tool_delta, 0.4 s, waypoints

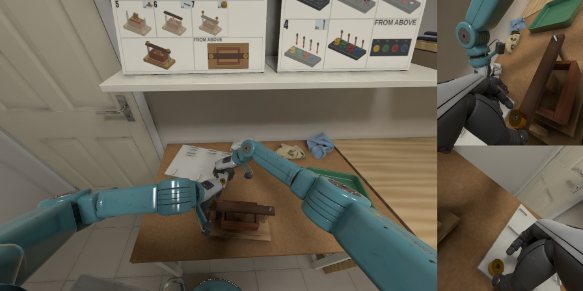R 21 574 395, 0 100 0, -97 0 25, 25, tips 15 19 124, 15 75 126, 6 44 74. L -20 482 230, 0 100 0, -56 0 -83, 28, tips 15 -18 124, 15 -77 125, 6 -44 74. Base. Head 11 43. Camera 626, 0 68 73, 100 0 0

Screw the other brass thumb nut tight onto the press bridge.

R500502527500500500500t500500500i500500500m501500500 L500500500t500500500i500500500m500500500 B500500500
